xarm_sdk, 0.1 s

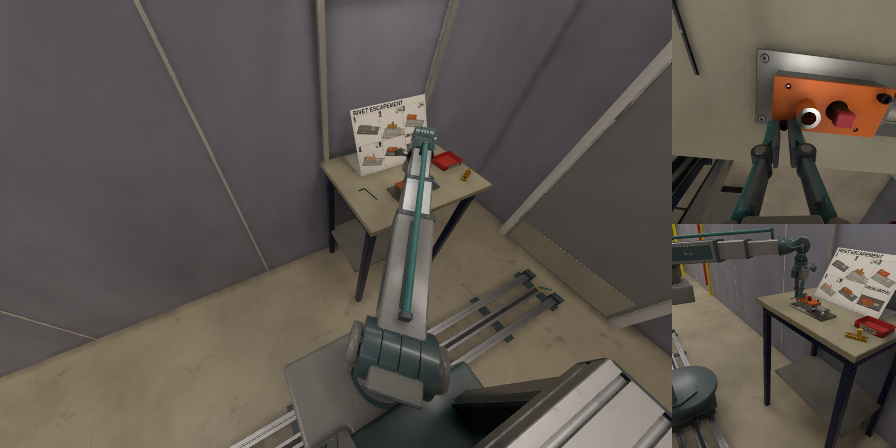R 566 -458 914, 0 1 -100, 16 -99 -1, 8. Base. Camera 24 137 1558, 58 -27 -77, -43 -90 0
arm.set_servo_cartesian([565.7, -457.6, 914.1, -179.7, -0.2, 9.1])
arm.set_gripper_position(75)
base.move(0.0, 0.0, 0.0)

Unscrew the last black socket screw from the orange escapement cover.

arm.set_servo_cartesian([566.1, -454.4, 914.1, -180.2, 0.0, -16.4])
arm.set_gripper_position(138)
base.move(0.0, -0.2, 0.0)
